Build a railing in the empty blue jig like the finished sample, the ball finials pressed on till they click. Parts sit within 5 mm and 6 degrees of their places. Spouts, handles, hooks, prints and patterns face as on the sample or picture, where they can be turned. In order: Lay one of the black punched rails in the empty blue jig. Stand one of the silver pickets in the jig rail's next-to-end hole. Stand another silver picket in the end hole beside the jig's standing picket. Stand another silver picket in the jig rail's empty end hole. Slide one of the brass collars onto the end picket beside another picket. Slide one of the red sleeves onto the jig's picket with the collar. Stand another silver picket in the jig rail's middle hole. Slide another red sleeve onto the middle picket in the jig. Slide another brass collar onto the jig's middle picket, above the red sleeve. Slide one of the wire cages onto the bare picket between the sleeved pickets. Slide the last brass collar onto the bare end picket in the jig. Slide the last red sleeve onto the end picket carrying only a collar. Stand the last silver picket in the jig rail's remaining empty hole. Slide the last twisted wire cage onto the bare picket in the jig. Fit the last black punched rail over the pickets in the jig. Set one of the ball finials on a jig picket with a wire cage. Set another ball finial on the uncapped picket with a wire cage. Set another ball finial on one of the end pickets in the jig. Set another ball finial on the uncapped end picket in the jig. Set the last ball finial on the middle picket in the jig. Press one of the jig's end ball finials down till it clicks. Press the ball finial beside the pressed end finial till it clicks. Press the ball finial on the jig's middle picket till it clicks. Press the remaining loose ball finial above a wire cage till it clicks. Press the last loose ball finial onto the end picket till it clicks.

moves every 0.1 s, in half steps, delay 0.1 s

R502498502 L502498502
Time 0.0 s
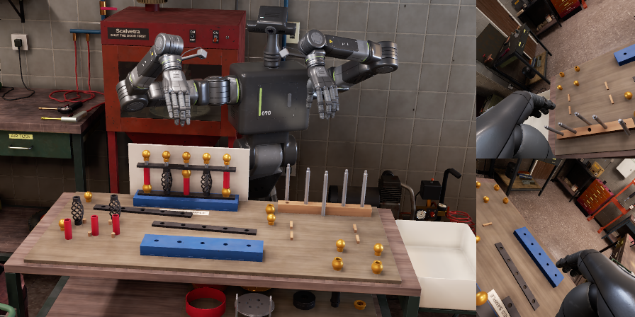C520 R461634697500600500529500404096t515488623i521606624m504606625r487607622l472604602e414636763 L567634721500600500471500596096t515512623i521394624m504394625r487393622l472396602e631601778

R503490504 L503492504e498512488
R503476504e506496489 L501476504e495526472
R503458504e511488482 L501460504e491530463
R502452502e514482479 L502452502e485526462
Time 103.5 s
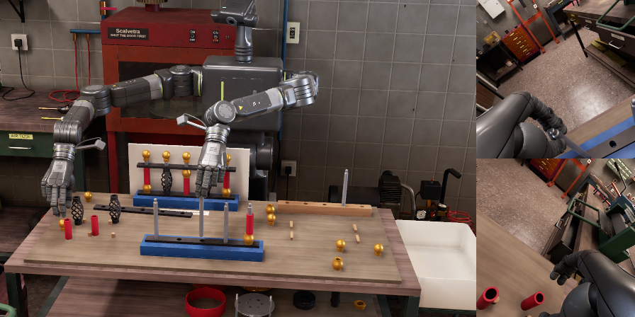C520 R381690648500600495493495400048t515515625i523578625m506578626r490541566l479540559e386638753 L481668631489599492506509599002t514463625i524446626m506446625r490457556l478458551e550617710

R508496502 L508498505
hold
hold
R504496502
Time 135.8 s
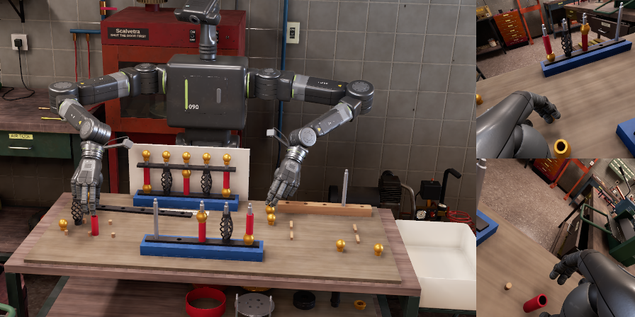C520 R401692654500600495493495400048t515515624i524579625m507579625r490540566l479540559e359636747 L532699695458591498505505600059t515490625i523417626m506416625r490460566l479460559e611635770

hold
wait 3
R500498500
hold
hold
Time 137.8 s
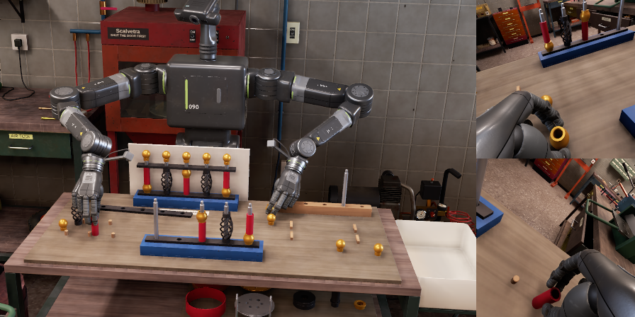C520 R401701654500600495493495400018t515528625i524561626m507562625r490540566l479540559e360640747 L533709695458591498505505600027t515476625i523435626m506433626r490460566l479460559e610638768

Rt500505500i500494500m500495500 Lt500499500i500503499m500506500
Rt500499500i500499500m500495500 Lm500503500
Rt500503499i500497499m500499499 Lt501492498i500506498m500502499r500500499
Rt501508498i499496499m500498499r500500499 Lt501487497i499508498m500502498r500500497l500500498
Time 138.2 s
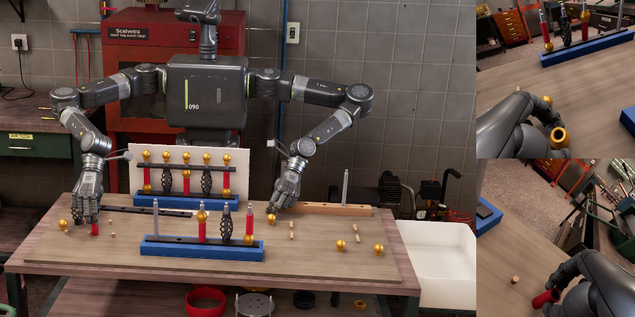C520 R401701654500600495493495400015t515528625i524558626m507558626r490540566l479540559e360640747 L533709695458591498505505600025t515477625i524437626m506436626r490460566l479460559e610638768

Rt501514496i499494498m499497498r500500497l500500497
Rt501511497i499495498 Lm500503499r500500497l501500497
Ri499494498r500500497l501500497 Lt501490498r500500497
Rm500496498r500500497l501501498 L501488502m500504499l501499498
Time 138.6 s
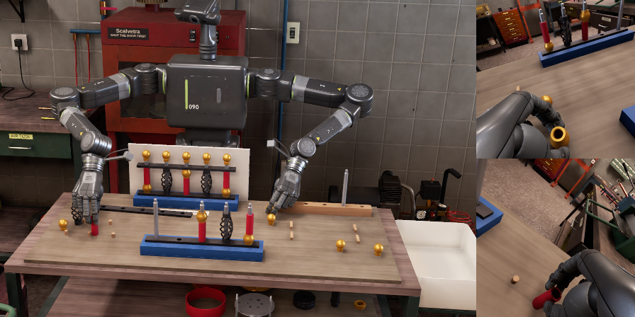C520 R401701654500600495493495400012t514531624i524558626m506559625r490540563l479540556e360640747 L533709695458591498505505600024t515475625i524437626m507436625r490460562l479460556e610638768

Rl501501498 L500470500r500500497l500500498
Rr500500497l500500498 L491448494
Rt502510498l500500498 L476432484r500499497l500500498
R499498503r500501497l500500498 L458424470500498500500
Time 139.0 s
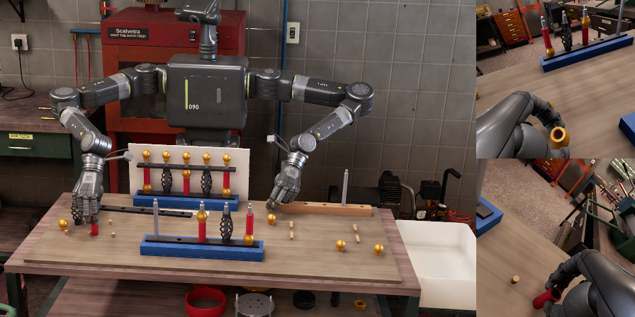C520 R401701654500600495493495400013t514531624i524558626m506558625r490540559l479540554e360640747 L531701694458591498505505600024t515475625i524437626m507436625r490460559l479460554e610636768

Rl500501498 L439422455500496500500t502488497i499508498r500499498l500499498
Rt502511497r500501498 L425424443500494500500t502486497m499505498r500499498e465486413
Ri498493498r500501498l500501499 L416426437500494500500i499509498
Rl500501499 L412430435500494500500l500499499
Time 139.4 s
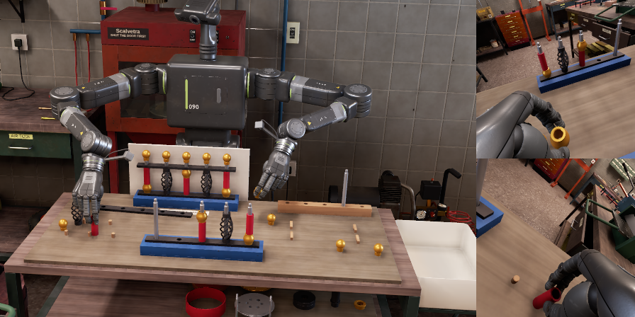C520 R401701654500600495493495400012t515531624i524558626m506559625r490541557l478541551e360640747 L516686682458591497502504600023t515475625i524437626m506437625r490458557l478459552e605634754

L412434435500494500500r499499499
Rt502511497i498493497m500495498r500502499 L412438435498494501500i498509497
Rt502512497 L411440433498494501500
L409444434499492498500e414472415
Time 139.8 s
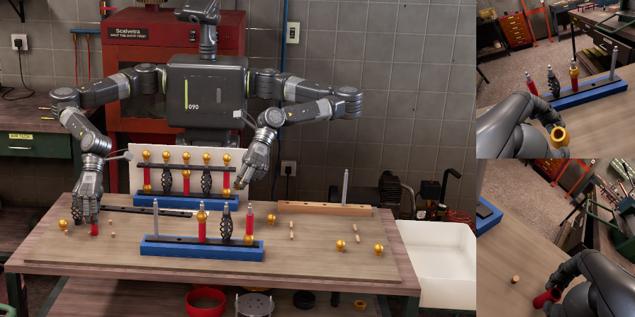C520 R401701654500600495493495400012t515531625i524558626m506558625r490543556l478542551e360640747 L502676671458590495499505600023t515475625i524437626m506437625r489458556l478458551e592631736

L408446432499492498500
L407448431497492499500
L409452429498492501500
L407454431
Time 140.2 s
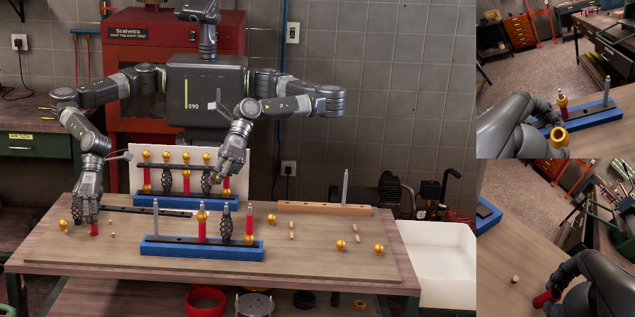C520 R401701654500600495493495400012t515531625i523558626m506558625r490543556l478542551e360640747 L484667657458591493494505600023t515475625i524437626m506437625r489458556l478458551e574627722

L406460429500494500500e386476449
L406468429500494500500
L406474429498494501500
L414486434498494501500
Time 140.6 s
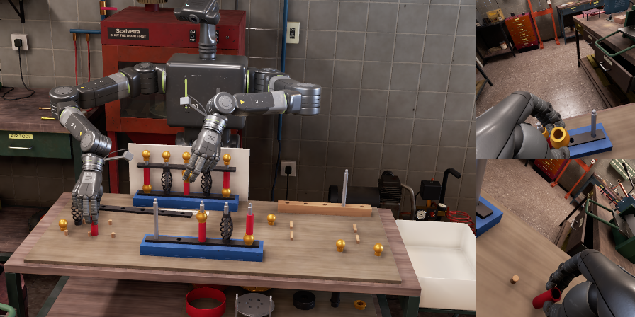C520 R400701654500600495493495400012t515531625i523558626m506558625r490543556l478542551e360640747 L463660641459591492490504599023t515475625i524437626m506437625r489458556l478458551e551623713

L424500442
L444512455
L463522471
L482520483
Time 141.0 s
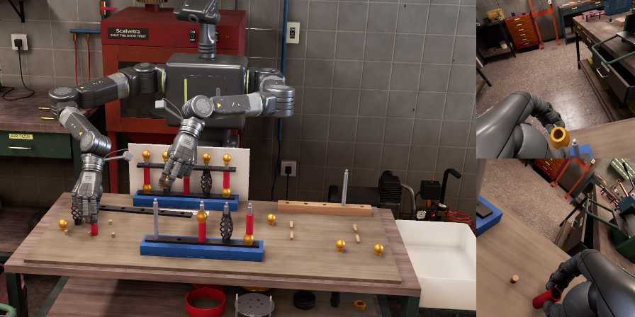C520 R400701654500600495493495400012t515531625i523558626m506558625r490543556l478542551e360640747 L453662633459591492488504599023t515475625i524437626m506437625r489458556l478458551e534625711

hold
hold
hold
hold
